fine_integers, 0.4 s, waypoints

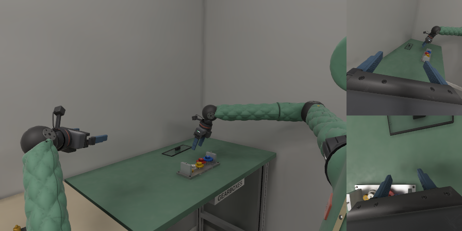R 690 -663 88, 37 -6 -93, -16 -99 0, 68. L 881 -59 283, 10 -98 -16, -99 -8 -12, 110. Base. Camera 271 560 502, 41 -89 -18, -91 -42 -1
68956,-66320,8761,30473,-2433,5846,6784,88093,-5899,28324,13445,-13665,12779,11000,0,0,0

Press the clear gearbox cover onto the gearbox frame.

81091,-74792,7670,30254,-3152,6021,6784,88078,-5951,28329,13435,-13669,12784,11000,0,-3,3
